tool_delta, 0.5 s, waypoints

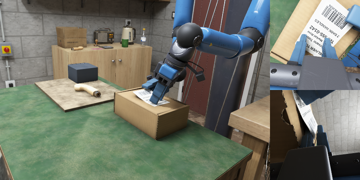R 58 259 762, -65 10 -75, -7 -99 -7, 12. L 89 261 681, -33 93 13, 44 3 90, 36. Base. Camera 1179, 2 33 94, 100 -6 0

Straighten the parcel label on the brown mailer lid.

R487504475500500500501 L498500505500500500501 B500500500
